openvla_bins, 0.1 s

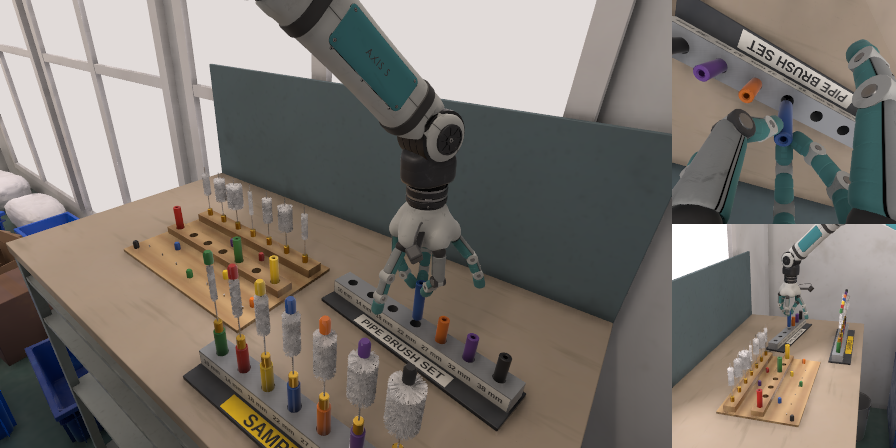R 141 98 659, 5 88 48, -29 -44 85, 11, tips 0 -15 146, 89 -29 145, 8 11 146, -7 10 146, -89 -29 145. Base. Camera 517, 2 -88 -47

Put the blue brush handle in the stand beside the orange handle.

128 134 131 127 127 129 0 128 128 128 128 128 128 128 128 128 128 128 128 128 128 128 128 128 128
